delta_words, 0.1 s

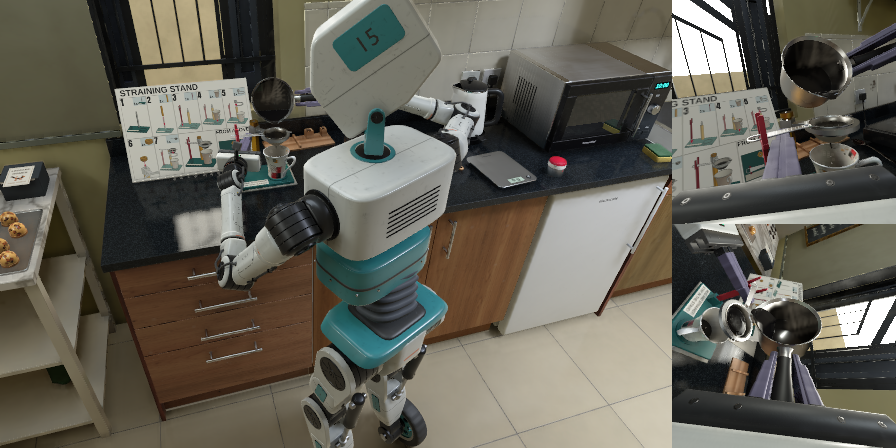R -98 667 1510, -85 30 44, -9 -90 44, 26. L -265 780 1439, 6 -1 100, 100 0 -6, 0. Base. Camera 1850, 2 62 79, 100 -3 0

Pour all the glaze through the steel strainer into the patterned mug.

R right 1 up 2 tipleft 1 close 25 L right 1 up 2 near 1 tipnear 1 open 1 B500500500
